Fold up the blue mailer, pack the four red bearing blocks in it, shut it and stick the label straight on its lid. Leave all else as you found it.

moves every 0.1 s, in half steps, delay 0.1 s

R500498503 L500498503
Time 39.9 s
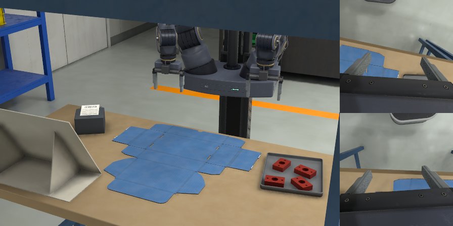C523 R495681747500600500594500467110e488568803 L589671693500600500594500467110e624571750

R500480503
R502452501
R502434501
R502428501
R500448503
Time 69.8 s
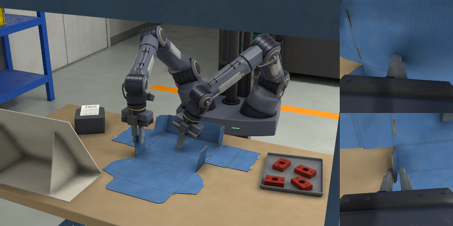C523 R466699654500600500589500454011e480618728 L503710663463593505580534452000e587620691

R499500502500500500497
hold
R502500501500500500497
hold
hold
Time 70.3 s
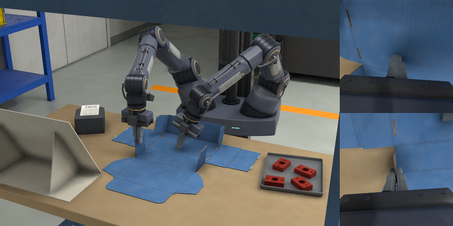C523 R466699654500600500589500454002e479618728 L503710663463593505580534452000e587619691

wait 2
R508488519499500502506
R516478534497500503500
R523474548497500503500
R525478549495500503500
R528486551495498503500
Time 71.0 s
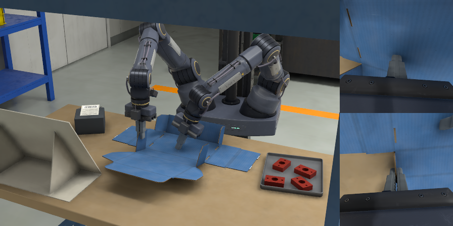C523 R470695661497600494588500453003e480609738 L503710664463593505580534451000e587619691

R526494550495498503500
R529504550495498503500
R529512550495498503500
R526522547495498503500
R526530544495498503500
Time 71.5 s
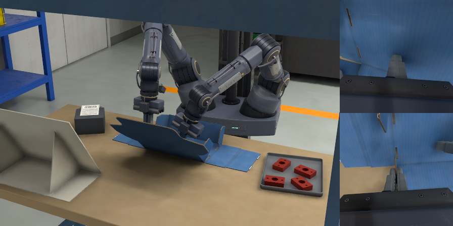C523 R476696672493599486588500453003e482601749 L503710664463593505580534451000e587620691

R524538543497498503500 L503522497498500499500
R521540538499500502500
R514530524
R507516511503498500500
hold
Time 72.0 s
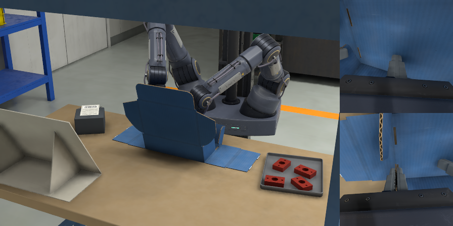C523 R479702679491598482588500453003e484599753 L503710664463593505580535451000e587620691

hold
R505520509
R509532515
R508530512
hold
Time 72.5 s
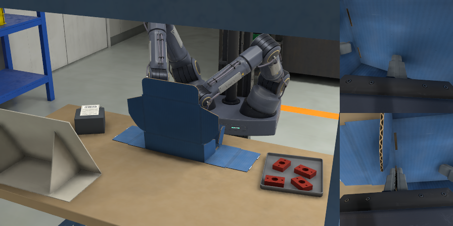C523 R480706681490598482588500453003e484599752 L503710664463593505580535451000e587620691

hold
hold
R502506501 L504504498
L506482499498502499500
L506448499
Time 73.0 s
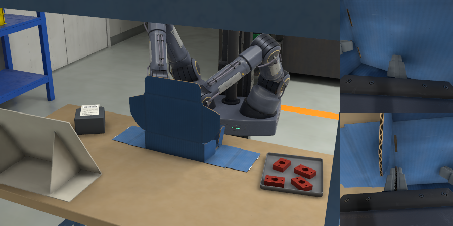C523 R480707681491598483589500454003e484599752 L503709664464593506580534451000e587619691

L503426500
L502446501
hold
L502496501
hold
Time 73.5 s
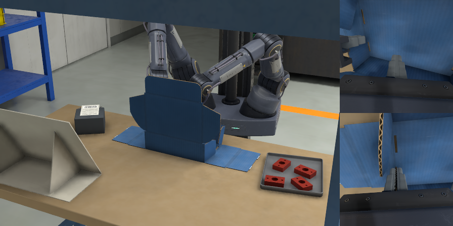C523 R480707681491598483589500454002e484599752 L504699663464593505580534450000e589615694

hold
hold
hold
L503500503
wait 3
L536476494488498498540
L573454487474496497540
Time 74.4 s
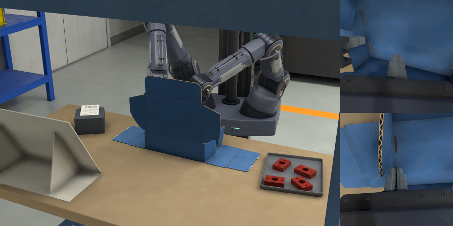C523 R480707681491598483589500454002e484599752 L506698663464593502580532450000e592612696

L590444486468494495540
L590452486468494495540e561446558
L578470487468492495540e548458552
L573488487467490493534e531464554
L566498489467490493500e514466555
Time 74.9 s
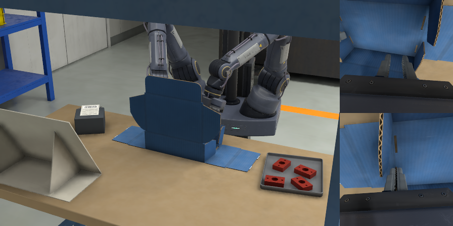C523 R480707681491598483589500454002e484599752 L528688659469591472585513449039e606598711

L563504490468490495500
L548522493475492495500
L530544499485496496500
L514566501493498496500
L507576504
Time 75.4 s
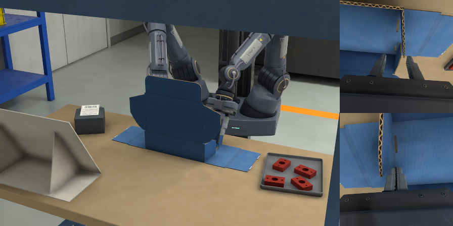C523 R480707681491598483589500454002e484599752 L539697657475585454588500452044e601595719

L503560503
L498540499
L493522486
L488512477
L486514470
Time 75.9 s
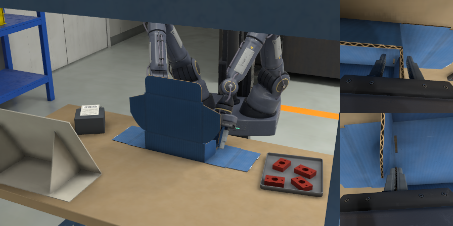C523 R480707681491598483589500454002e484599751 L537706655475585454588500452044e592598716

L486516470
L492512481499500502500
hold
hold
L502504501
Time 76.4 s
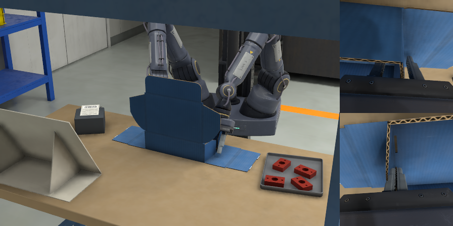C523 R480707681491598483589500454002e484599752 L535708650475585454588500452044e591601711

L502504501499500502460
L502504501499500502460
L502504501497500500460
L502504501497500500462
L503504500
hold
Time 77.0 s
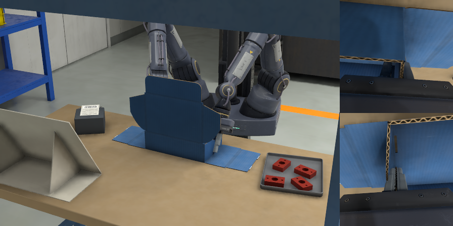C523 R480707681491598483589500454002e484599752 L535708651475586454588500452003e591601711

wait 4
R502498501500500500500
hold
hold
hold
R502498501500500500540
R502498501500500500540
R502500501500500500540
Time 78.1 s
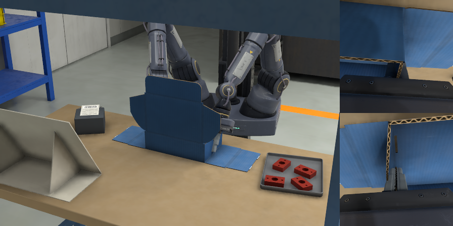C523 R480707681491598483589500454002e484599752 L535708650475585454588500452003e591601712

R502500501500500500540
R502498501500500500540
R500498500500500500531
hold
hold
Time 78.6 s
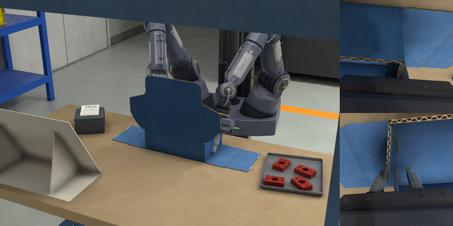C523 R480707681491598483589500454050e484599752 L535708650475585454588500452003e591601712

R504486501
R504458501
R502430501
R499418502
R487426500503496497500 L503506503499498502500
